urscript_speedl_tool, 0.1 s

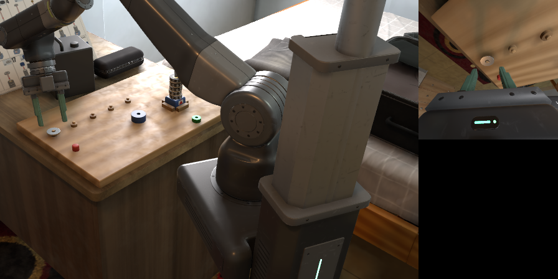R -366 724 1141, 19 90 -38, 89 0 45, 50. Base. Camera 797, 3 55 83, 100 -6 0

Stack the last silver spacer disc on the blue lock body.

speedl(in_tool([0.029, -0.003, 0.067, 0.00, 0.00, 0.00]), a=5)
rq_move(139)
set_base([0.000, 0.000, 0.00])
